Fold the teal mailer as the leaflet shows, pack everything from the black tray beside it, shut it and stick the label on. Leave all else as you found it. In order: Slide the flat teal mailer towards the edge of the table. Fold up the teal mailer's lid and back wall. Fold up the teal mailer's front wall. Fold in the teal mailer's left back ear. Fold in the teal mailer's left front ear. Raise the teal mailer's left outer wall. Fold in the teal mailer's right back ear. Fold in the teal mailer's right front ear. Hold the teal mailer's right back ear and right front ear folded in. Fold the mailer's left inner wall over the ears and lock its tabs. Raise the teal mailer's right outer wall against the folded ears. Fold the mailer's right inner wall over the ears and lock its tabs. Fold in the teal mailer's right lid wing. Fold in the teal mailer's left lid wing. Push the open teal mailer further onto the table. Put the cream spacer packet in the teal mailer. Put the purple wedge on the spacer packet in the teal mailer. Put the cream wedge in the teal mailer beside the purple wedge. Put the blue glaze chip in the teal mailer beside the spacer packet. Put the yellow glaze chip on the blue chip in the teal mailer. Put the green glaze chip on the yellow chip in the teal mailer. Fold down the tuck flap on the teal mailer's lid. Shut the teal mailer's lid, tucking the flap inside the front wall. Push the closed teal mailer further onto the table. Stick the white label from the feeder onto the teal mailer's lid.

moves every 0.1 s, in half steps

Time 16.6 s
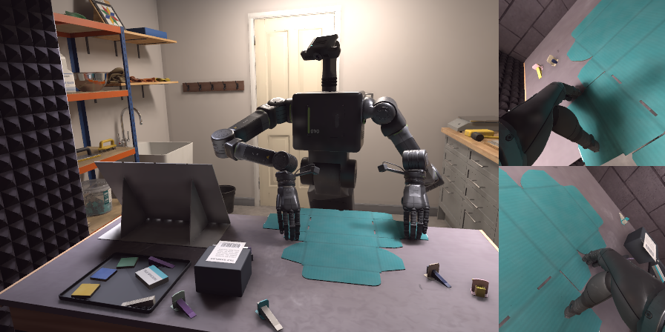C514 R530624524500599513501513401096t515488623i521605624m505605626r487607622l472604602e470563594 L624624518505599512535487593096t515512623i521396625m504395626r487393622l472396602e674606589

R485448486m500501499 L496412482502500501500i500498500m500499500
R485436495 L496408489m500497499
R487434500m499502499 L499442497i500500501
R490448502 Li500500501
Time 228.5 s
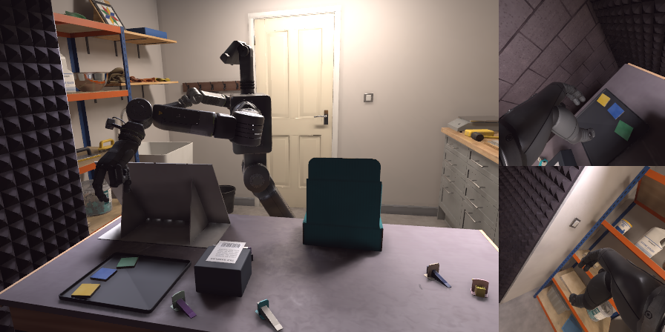C514 R382554714460591487414458471057t515510624i524583626m507583625r490540567l479539559e476536783 L406571470500600500546500589060t515491625i524416626m507416625r490460566l479461560e494537509

L492506507500502500500
L487512513501504498500
L480518517501504498500
L477524520501504498500
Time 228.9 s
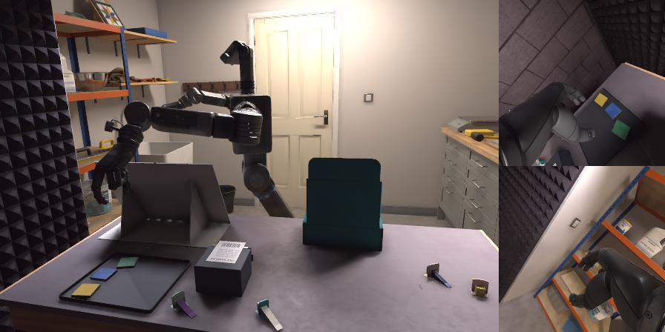C514 R382554714460591487414458471057t515510624i524583626m507583625r490540567l479539559e476536783 L405573472501600501548499588060t515491625i524416626m507416625r490460566l479461560e493536509

L473528522503506499500
L474534525504506497500
Re500498500 L475538528504506497500e481476502
L478542527502504496500e480470504
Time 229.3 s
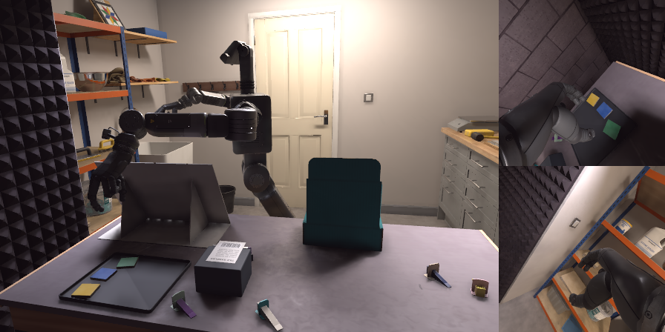C514 R382554714460591487414458471057t515510624i524583626m507583625r490540567l479539559e476536783 L399581477503600502551497586060t515491625i524416626m507416625r490460566l479461560e489533509

L481542524504504497500e480470504
L487546521e482472504
L495546513504502497500e484468505
L505546507504498497500e484470505
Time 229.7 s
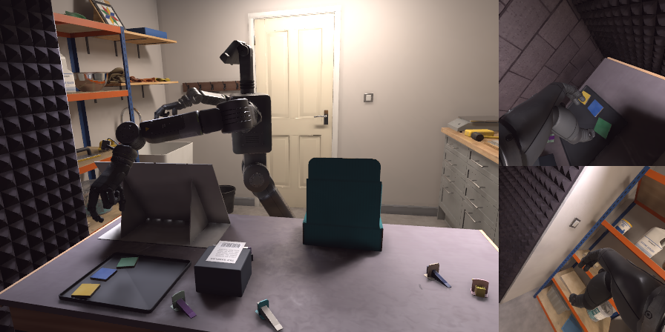C514 R382554715460591487414458471057t515510624i524583626m507583625r490540567l479539559e476536783 L397589480504600504553494585060t515491625i524416626m507416625r490460566l479461560e485527510

L515544501503496495500e487466507
L524540492502492496500e485462508
L531534482502490496500e490456511
L540528473501488498500e493460510
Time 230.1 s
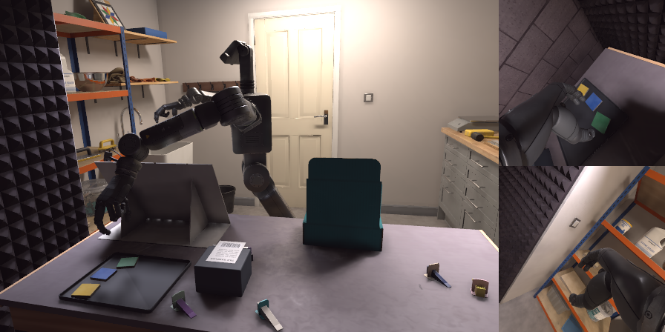C514 R382554714460591487414458471057t515510624i524583626m507583625r490540567l479539559e476536783 L401598479507600506549491587060t515491625i524416626m507416625r490460566l479461560e483520511

L551522465499486497500e496458512
L559516458498482499500e501458512
L566508453496480498500e502456514
L571500448496480500500e504458513
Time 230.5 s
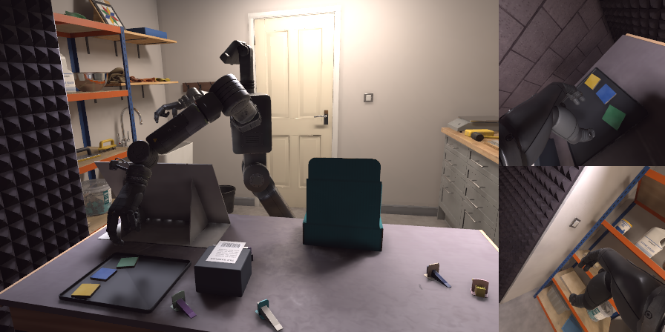C514 R382554714460591487414458471057t515510624i524583626m507583625r490540567l479539559e476536783 L410602473507600507540491591060t515491625i524416626m507416625r490460566l479461560e483512514

L574494446495478502500e506460514
L575488444495478502500e508460515
L576482447495478502500e509464513
L573478449494480504500e511466514
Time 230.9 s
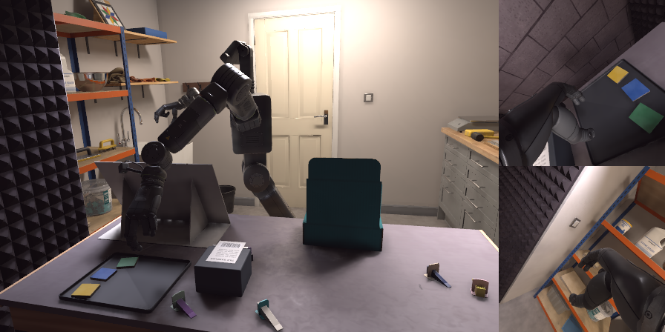C514 R382554714460591486414458471057t515510624i524583626m507583625r490540567l479539559e476536783 L427600460505600504525495597060t515491625i524416626m507416625r490460566l479461560e484504516

L570478455494480504500e512470513
L565478459494482504500e510474512
L558476464494484504500e508478511
L547480472495486502500e509482509
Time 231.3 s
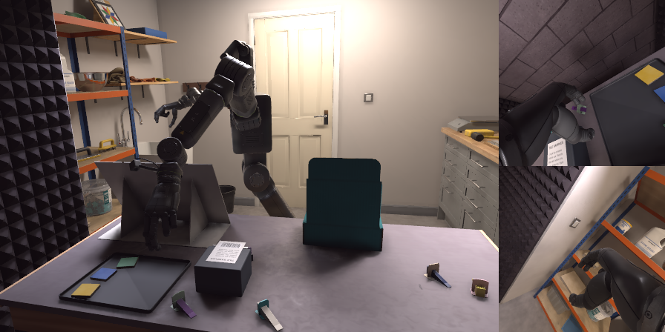C514 R382554714460591487414458471057t515510624i524583626m507583625r490540567l479539559e476536783 L440596452501600501513499599060t515491625i524416626m507416625r490460566l479461560e487499519

L538482479496488503500e505486507
L528486485497492501500
L515492492497496501500
hold
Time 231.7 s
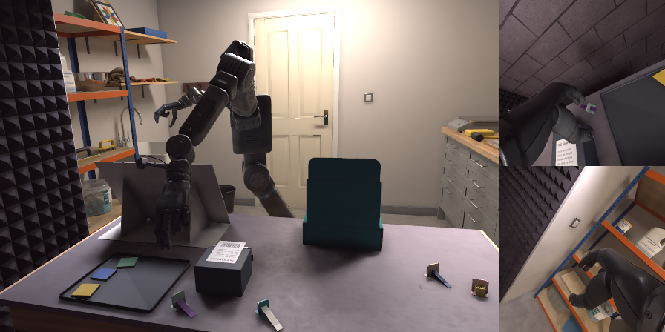C514 R382554714460591487414458471057t515510624i524583626m507583625r490540567l479539559e476536783 L446594448500600499507501600060t515491625i524416626m507416625r490460566l479461560e488497520

hold
L499498502
hold
hold
B503499495
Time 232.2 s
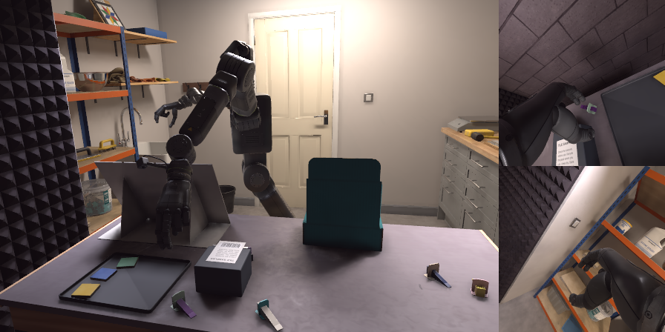C514 R382554714460591487414458471057t515510624i524583626m507583625r490540567l479539559e476536783 L446594448500600498507502600060t515491625i524416626m507416625r490460566l479461560e488496520

B512497481
B523494463
B531492450
B533491447
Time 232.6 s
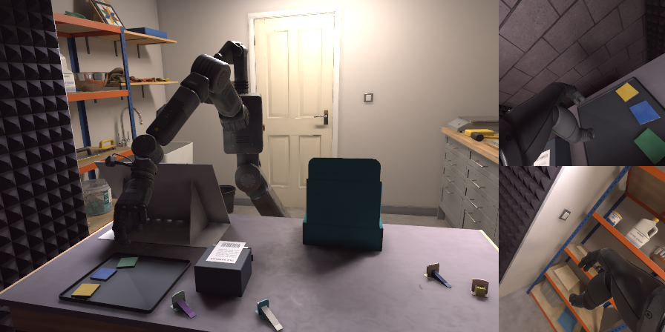C514 R380554729459591491411458481057t515510624i524583626m507583625r490540567l479539559e480536786 L413594457499600498519502598060t515491625i524416626m507416625r490460566l479461560e467497523

B530492454
B519495470
hold
hold
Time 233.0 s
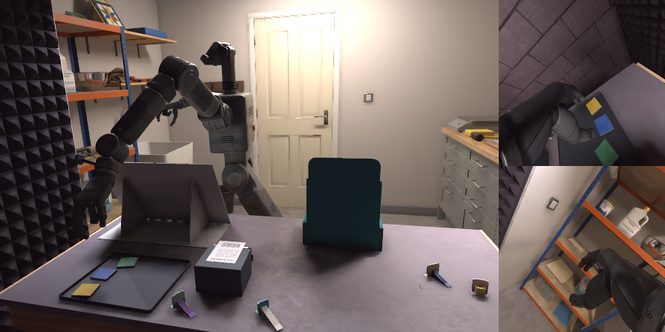C514 R377555740459591494410458488057t515510624i524583626m507583625r490540567l479539559e486536789 L390594466501600498526502597060t515491625i524416626m507416625r490460566l479461560e447496528

hold
hold
hold
hold
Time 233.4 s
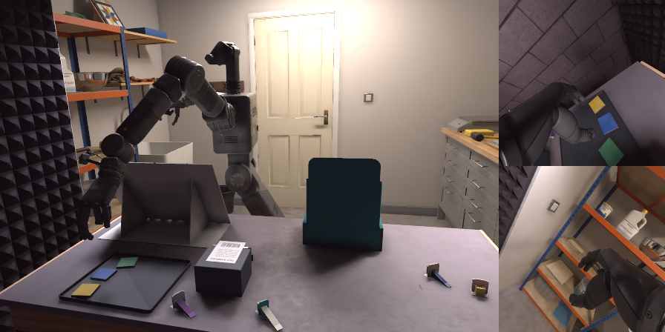C514 R381554738458591494410457487057t515510624i524583626m507583625r490540567l479539559e485536788 L394594464499600498526502597060t515491625i524416626m507416625r490460566l479461560e447496527

hold
hold
hold
hold
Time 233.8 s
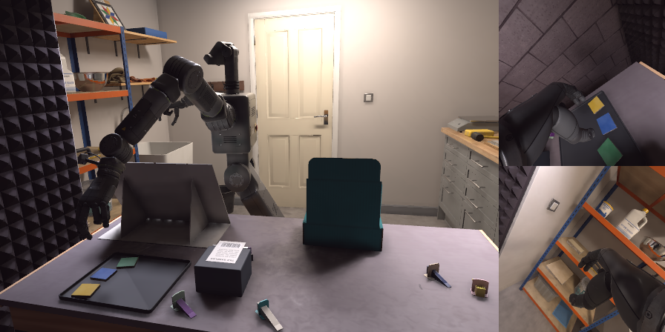C514 R380554738458591494410458487057t515510624i524583626m507583625r490540567l479539559e485536788 L393594465499600498526502597060t515491625i524416626m507416625r490460566l479461560e447496527

hold
L499530502t500501500i500499500m500499501
L499558502
L499574502m500499500
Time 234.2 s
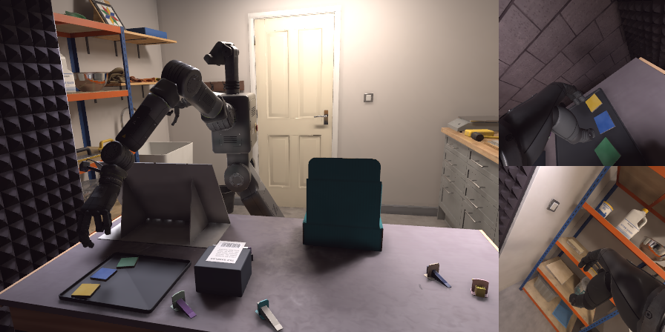C514 R380554738458591494410458487057t515510624i524583626m507583625r490540567l479539559e485536788 L393601465500600498526502597061t515491625i524416626m507415626r490460566l479461560e446500526

L498562499
L500548500
L502534501
L501522503e494516495
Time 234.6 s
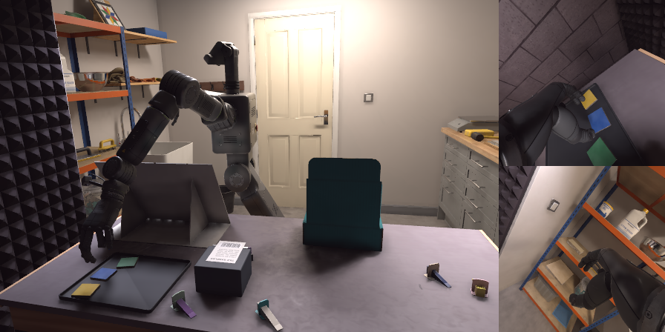C514 R380554738458591494410458487057t515510624i524583626m507583625r490540567l479539559e485536788 L393611464500600498526502597062t515492625i524416626m507415625r490460566l479461560e445507523

L499514502
L499508502
hold
hold
hold
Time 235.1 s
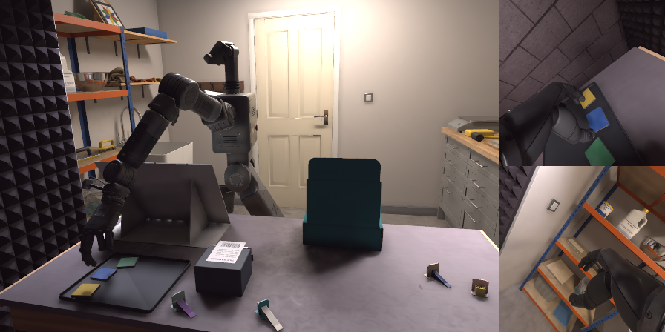C514 R380554738458591494410458487057t515510624i524583626m507583625r490540567l479539559e485536788 L393612464499600498526502597062t515492625i524416626m507415625r490460566l479461560e444509522

hold
hold
L498496504
hold
L498496504
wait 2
L499524502500498500500
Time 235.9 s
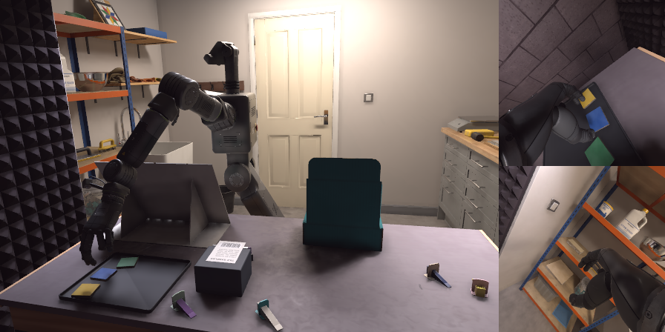C514 R380554738458591494410458487057t515510624i524583626m507583625r490540567l479539559e485536788 L393612465499600498526502597062t515492625i524416626m507415625r490460566l479461560e444508522

L497548501
L499558502
L498546499
L500536500
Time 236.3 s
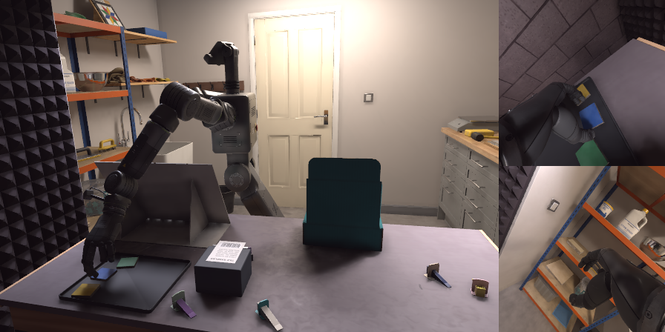C514 R380554738458591494410458487057t515510624i524583626m507583625r490540567l479539559e485536788 L393622465500600499525501597062t515492625i524416626m507415625r490460566l479461560e445517519

L499530502
L499518502
hold
Lt500499500
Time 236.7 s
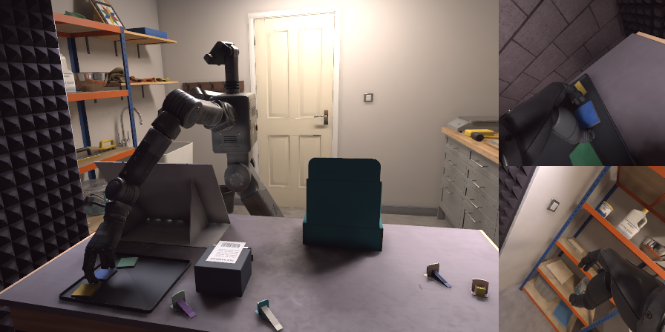C514 R380554738458591494410458487057t515510624i524583626m507583625r490540567l479539559e485536788 L393626464499600498525502597062t515492625i524416626m507415625r490460566l479461560e446522518

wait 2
L499500502t500495500i500504500m500505500
L499498502
Lm500505500
Lt500496500i500505500m500505500
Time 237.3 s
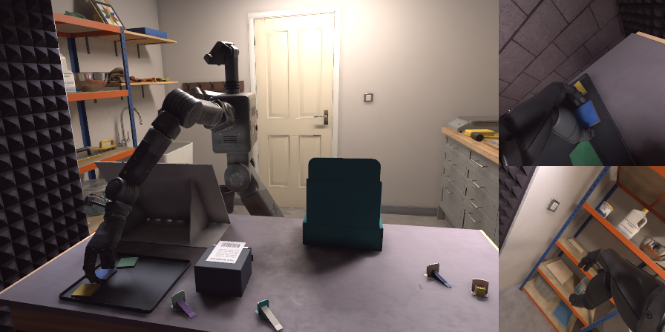C514 R380554738458591494410458487057t515510624i524583626m507583625r490540567l479539559e485536788 L393626465499600499525502597055t515489625i524419626m507419625r490460566l479461560e446521518

Lt500496500i500505500m500505500
Lt500496500i500505500m500505500
Lt500496500i500506500m500505500
Lt501500500i500506500m500501500
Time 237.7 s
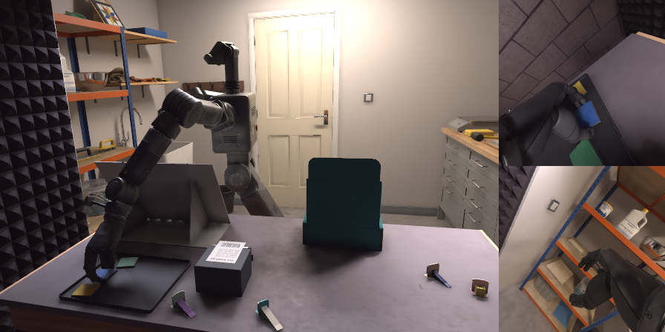C514 R380554738458591494410458487057t515510624i524583626m507583625r490540567l479539559e485536788 L393625464499600499525502597048t515487625i524424626m507424625r490460566l479461560e446521518

Lt500497500i500502500m500501500
Lt501491499i500503499m500503499r500499498l500500499
Lt501484498i499505498m499506498r500500497l500500497
Lt501484498i499506498m499507498l501500497
Lt501484498i499508499m499508498r500500497
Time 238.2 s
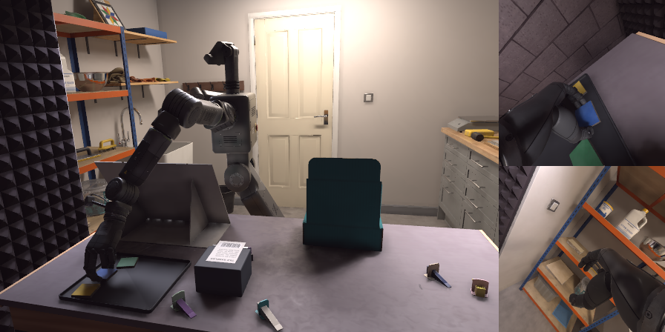C514 R380554738458591494410458487057t515510624i524583626m507583625r490540567l479539559e485536788 L393626464499600498525502597046t515486624i523426625m506425625r490460564l479461557e446521518

Lm500508498r500500497l501499497
hold
Lr500500497l500500498
Lr500499497l500500498
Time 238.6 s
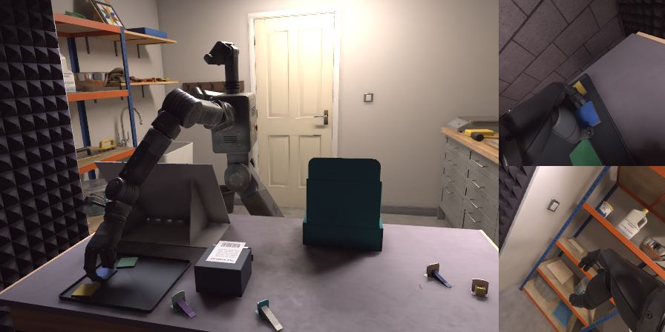C514 R380554738458591494410458487057t515510624i524583626m507583625r490540567l479539559e485536788 L393625464499600498525502597045t515486624i523426626m506426625r490460561l479460554e446521518

hold
hold
L499500502r500499498l500499498
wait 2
L499484502t500484498r500499499l500499499e487482507
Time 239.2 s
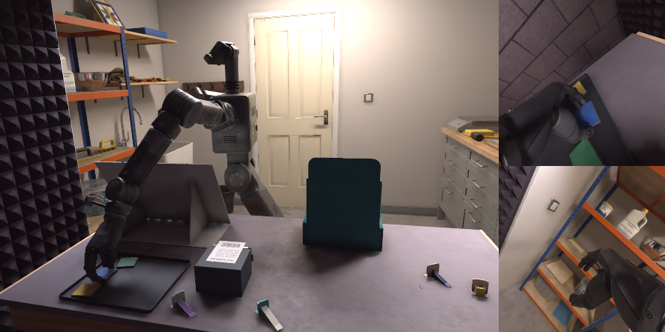C514 R380554738458591494410458487057t515510624i524583626m507583625r490540567l479539559e485536788 L393625464499600498525502597045t515486624i523426626m506426625r490459557l478459551e446521518

L499466502e487462513
L497452501
L499454502t501484498r499499499
L499468502
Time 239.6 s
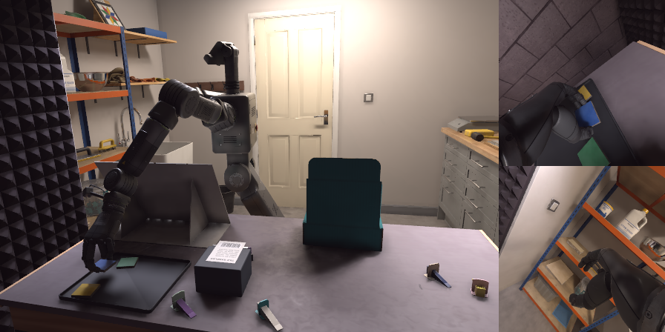C514 R380554738458591494410458487057t515510624i524583626m507583625r490540567l479539559e485536788 L393618464499600498525502597045t514486624i523426626m506426625r490458556l478459551e444514520

hold
hold
hold
L499456502
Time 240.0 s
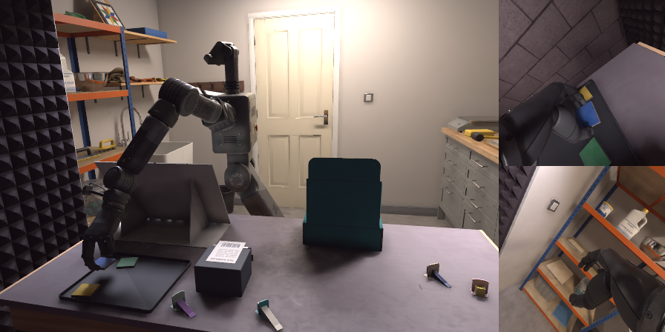C514 R380554738458591494410458487057t515510624i524583626m507583625r490540567l479539559e485536788 L393617464499600498525502597045t514486624i523426626m506426625r490457556l478459551e444513521

L501414503500498500500
L499384502
L500386504
L499386502498500499500
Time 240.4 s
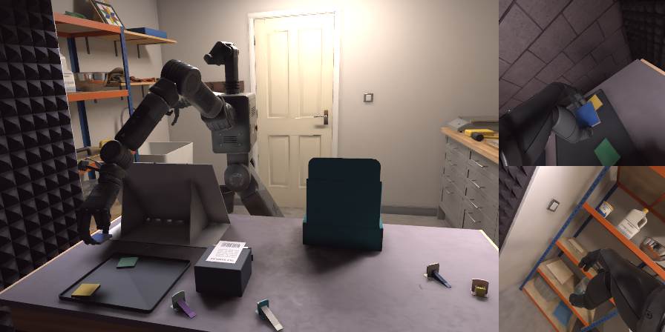C514 R380554738458591494410458487057t515510624i524583626m507583625r490540567l479539559e486536788 L393599464499600498524502597045t514486624i523426626m506426625r490457556l478459551e446499526

L499390502e529442528
L500390500498498499500
L497388501498498499500
L497388501497498501500
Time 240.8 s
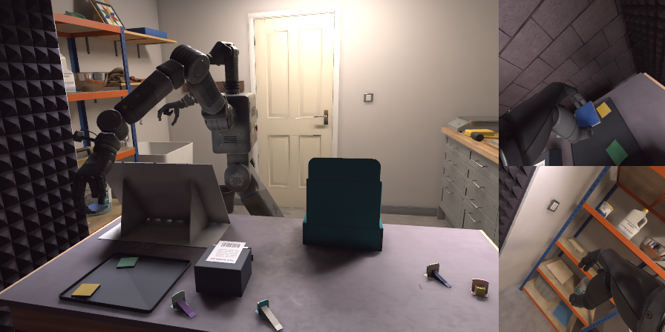C514 R380554738458591494410458487057t515510624i524583626m507583625r490540567l479539559e485536788 L393577464499600497523503597045t514486624i523426626m506426625r490457556l478459551e452489531

L497388501497498501500
L497388501497498501500
L499390502496498500500e524470523
L504398506496502500500e527472522
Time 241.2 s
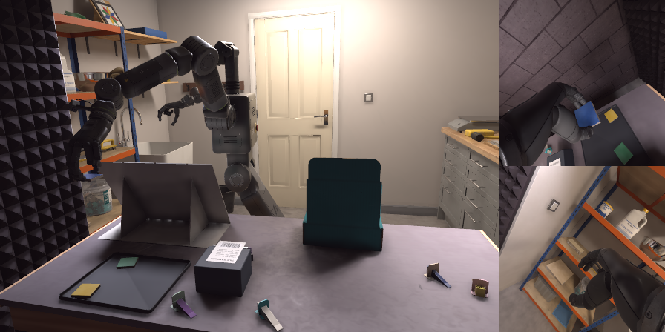C514 R380554738458591494410458487057t515510624i524583626m507583625r490540567l479539559e485536788 L393553464499600494522506597045t514486624i523426626m506426625r490457556l478459551e459482535

L506410510496504500500e538482513
L505444507e533496501
L503476504497500501500e516500499
hold
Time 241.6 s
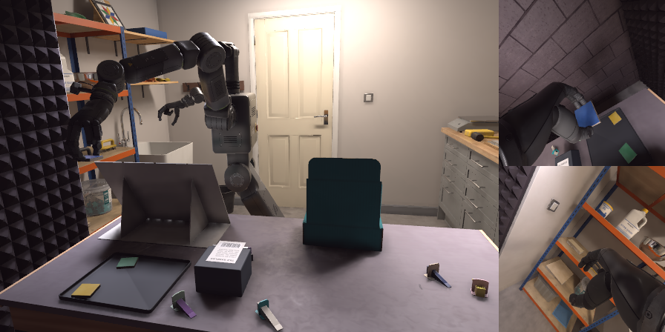C514 R380554738458591494410458487057t515510624i524583626m507583625r490540567l479539559e485536788 L394544465498600492523508597045t514486624i523426626m506426625r490457556l478459551e464480537

hold
hold
hold
hold
B496497507
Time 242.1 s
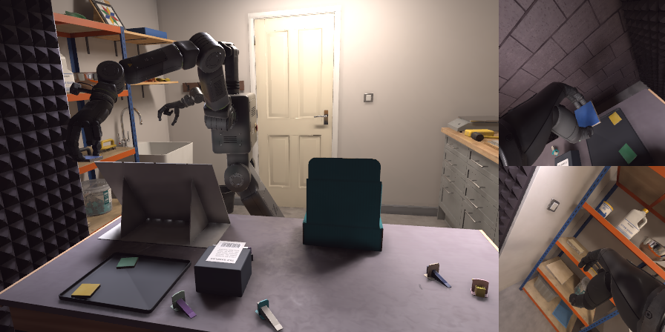C514 R380554738458591494410458487057t515510624i524583626m507583625r490540567l479539559e485536788 L394544465498600492523508597045t514486624i523426626m506426625r490457556l478459551e464480537

B488492518
L503496504 B478486531
B470480543
B463475555
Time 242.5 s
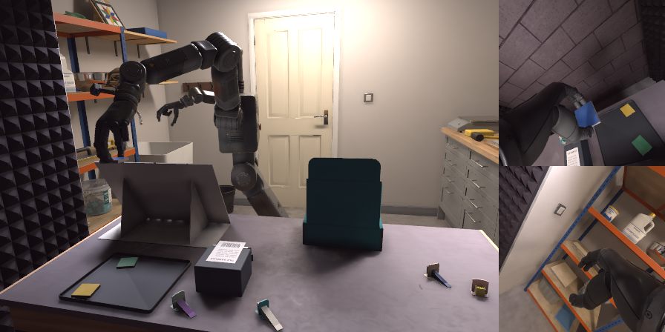C514 R380554734459591491411458480057t515510624i524583626m507583625r490540567l479539559e483536793 L417545463499600492515508599045t514486624i523426626m506426625r490457556l478459551e483480541

B457470564
B454468569
B450465575
B450464576
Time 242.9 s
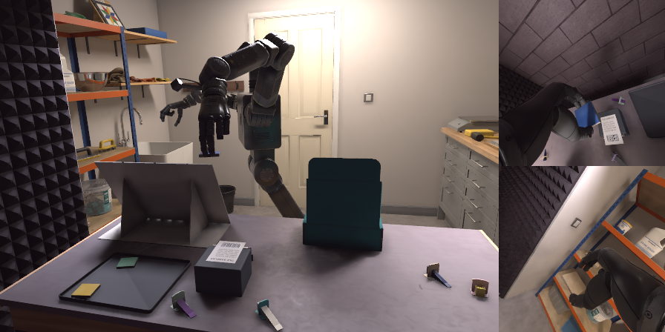C514 R387554726461591484417458464057t515510624i524583626m507583625r490540567l479539559e474536804 L471544466500600492497508600045t514486624i523426626m506426625r490457556l478459551e526480557

B450463576
B451465574
B454468569
B459471562
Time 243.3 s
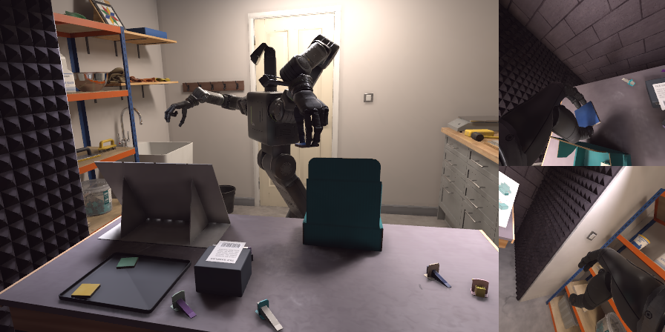C514 R396554718466591474428458445057t515510624i524583626m507583625r490540567l479539559e463536813 L542544486502600492473508596045t514486624i523426626m506426625r490457556l478459551e567480583

Lt502484498m500507499 B465475553
B472481541
B480487529
B488493517
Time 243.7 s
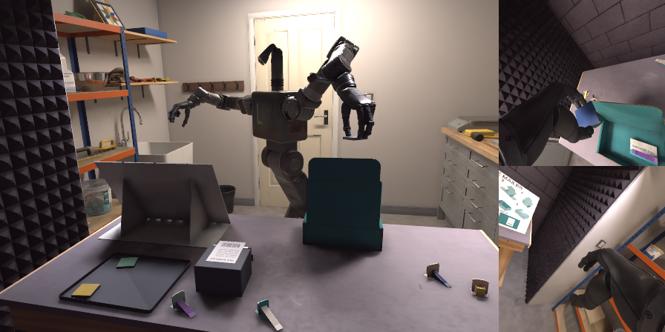C514 R401554714470591470436458436057t515510624i524583626m507583625r490540567l479539559e454537816 L576544504503600492460509591045t515486624i523426626m507426626r490457556l478459551e588480602

hold
hold
hold
hold
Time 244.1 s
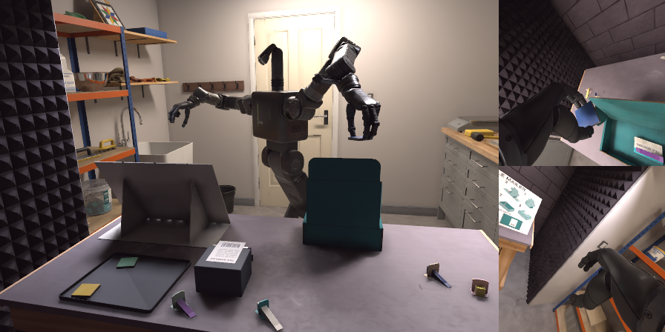C514 R401554713470591470436458435057t515510624i524583626m507583625r490540567l479539559e454536817 L578544504503600492459508591045t515486624i524426626m507426626r490457556l478459551e590480604

hold
hold
hold
hold
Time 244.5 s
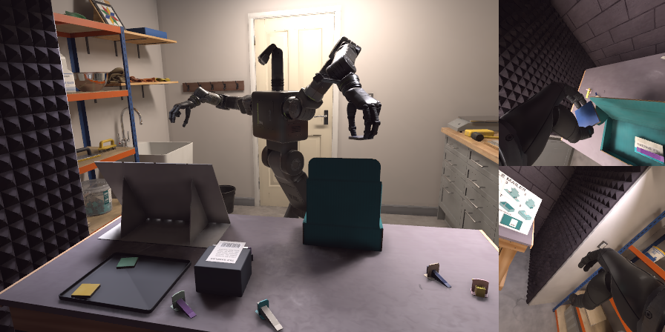C514 R401554713470591470436458435057t515510624i524583626m507583625r490540567l479539559e455536817 L579544505503600492459508591045t515486624i524426626m507426626r490457556l478459551e590480604

hold
L498544508502504501500e525520495
L498588517504510502500e536530491
L499616524506514501500
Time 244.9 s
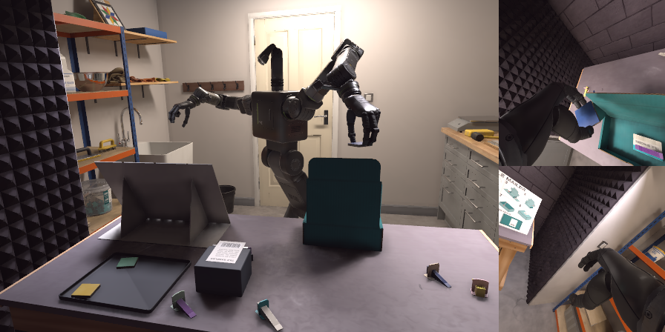C514 R401554713470591470436458435057t515510624i524583626m507583625r490540567l479539559e455536817 L578552506502600493462507592045t515486624i524426626m507426626r490457556l478459551e594483603

L500616522504512500500
L499618524504512502500
L496616525504512502500
L497614523505512503500
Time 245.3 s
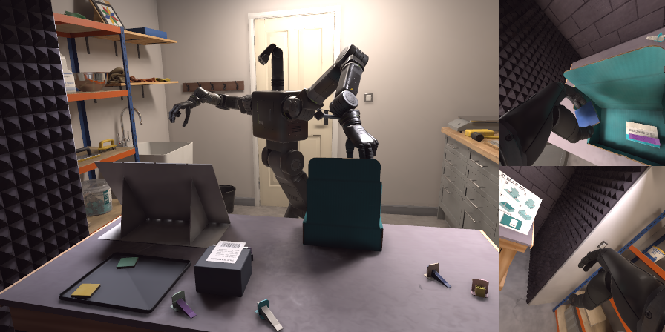C514 R401554713470591470436458435057t515510624i524583626m507583625r490540567l479539559e455536817 L579575511501600496470504595045t515486624i524426626m507426626r490457556l478459551e596489600

L497616519506512501500e497542465
L494612495
L488604474
L489566472
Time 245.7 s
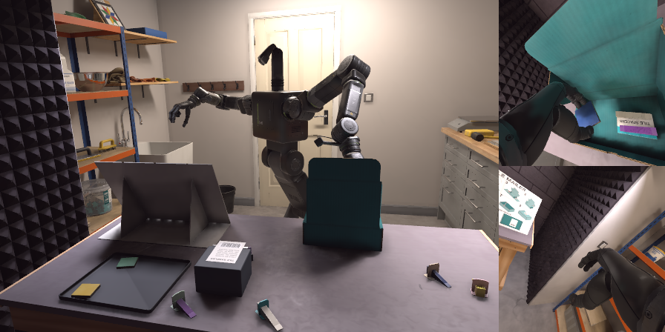C514 R401554713470591470436458435057t515510624i524583626m507583625r490540567l479539559e455536817 L578595512500600499475501597045t515486624i524426626m507426626r490457556l478459551e596500591

hold
hold
L498494504
hold
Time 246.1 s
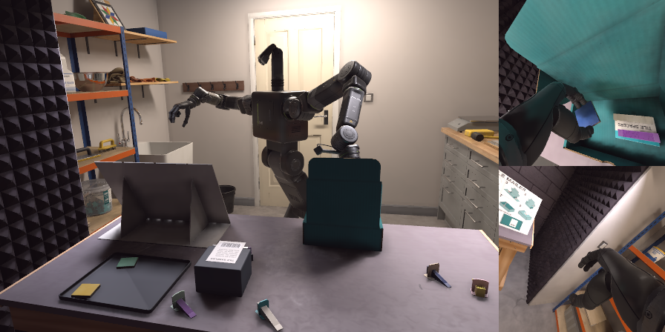C514 R401554713470591470436458435057t515510624i524583626m507583625r490540567l479539559e455536817 L577601509500600499475501597045t515486624i524426626m507426626r490457556l478459551e596503589

L497520501
L498562499
L498596499
L498604499
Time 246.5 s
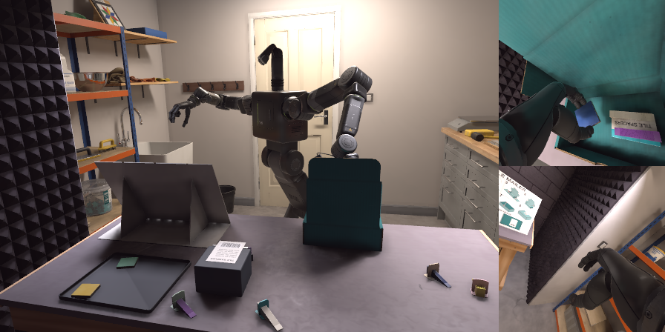C514 R401554713470591470436458435057t515510624i524583626m507583625r490540567l479539559e455536817 L577611509500600499475501597045t515486624i524426626m507426626r490457556l478459551e597511586

L498586499
L499562502
L497536501
L496514503
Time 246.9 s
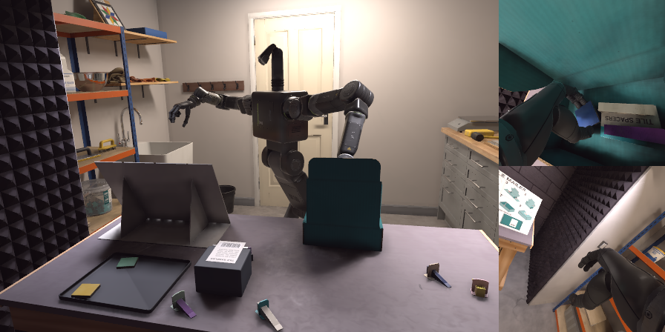C514 R401554713470591470436458435057t515510624i524583626m507583625r490540567l479539559e455536817 L577625509500600499475501597045t515486624i524426626m507426626r490457556l478459551e597522583

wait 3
Lt500488499i499506499m500506499
Lt500496500i500502500m500502500
Lt500501500i500499500m500499500
Lt500501500i500499500m500499500
Lt500502500i500498500m500498500
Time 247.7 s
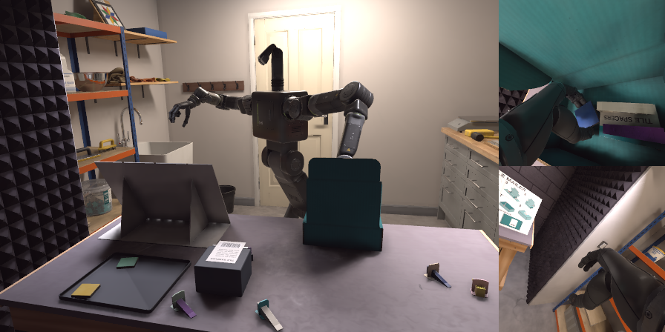C514 R401554713470591470436458435057t515510624i524583626m507583625r490540567l479539559e455536817 L577626509500600499475501597048t515488625i524424626m507424626r490457556l478459551e597522583

Lt500502500i500498500m500498500
Lt500505500i500493500m500493500r500501501l500501501
Lt500508499i500491499m500488499r501503503
Lt500508499m500490499r500502506l500501504
Lt500503500i500496500m500495499
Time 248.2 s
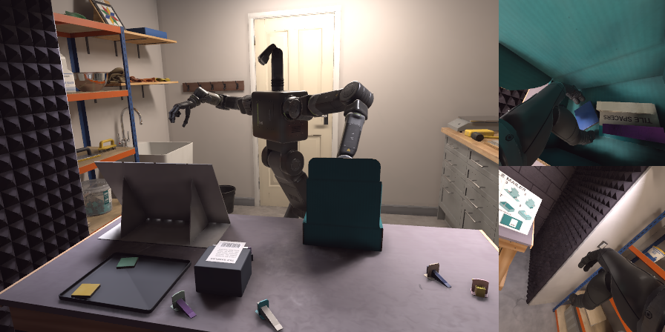C514 R401554713470591470436458435057t515510624i524583626m507583625r490540567l479539559e455536817 L577626509500600499475501597067t515496624i524415625m507413625r490460560l478460553e597522583

L498498499t500498500i500499500m500501500r500500503l501501506
Lt500496500r500500502
L498494499r500500502l501501504
L497478501r500500502
